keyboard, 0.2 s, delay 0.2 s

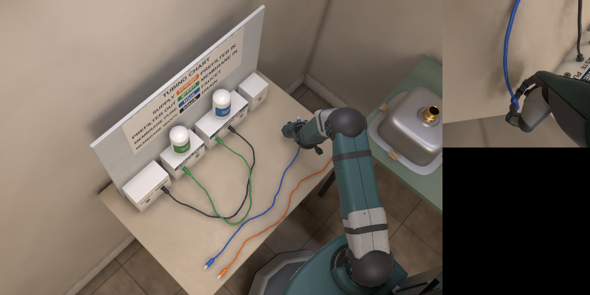R 312 1464 777, 46 48 74, -79 61 10, 4, tips 18 32 107, 20 56 109, 7 45 63. Camera 2287, 1 91 42, 100 -1 0

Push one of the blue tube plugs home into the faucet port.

> a17 r1 w10 k1 q6 l4 x4
